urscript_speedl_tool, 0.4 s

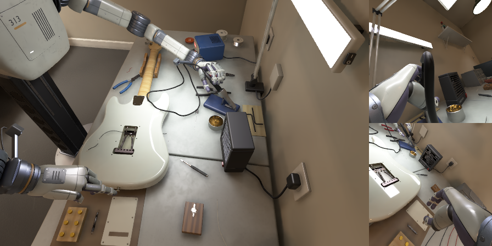R -261 530 195, 0 100 1, 98 0 21, 27, tips 14 27 124, 22 69 127, 4 67 126, -14 124 114, -22 42 51. L 110 589 650, 23 37 -90, -37 89 27, 48, tips 15 -15 125, 21 -78 125, 4 -78 125, -12 -79 122, -27 -80 109. Base. Camera 716, 0 79 61, 100 0 0

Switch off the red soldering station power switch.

speedl(in_tool([0.000, 0.000, 0.000, 0.00, 0.00, 0.00]), a=5) # right
rq_move(184) # right
set_thumb([0.000, 0.000, 0.000]) # right
set_index([0.000, 0.000, 0.000]) # right
set_middle([0.000, 0.000, 0.000]) # right
set_ring([0.000, 0.000, 0.000]) # right
set_little([0.000, 0.000, 0.000]) # right
speedl(in_tool([-0.015, -0.017, -0.097, 0.00, 0.00, 0.00]), a=5) # left
rq_move(128) # left
set_thumb([0.000, 0.000, 0.000]) # left
set_index([0.000, 0.000, 0.000]) # left
set_middle([0.000, 0.000, 0.000]) # left
set_ring([0.000, 0.000, 0.000]) # left
set_little([0.000, 0.000, 0.000]) # left
set_base([0.000, 0.000, 0.000])
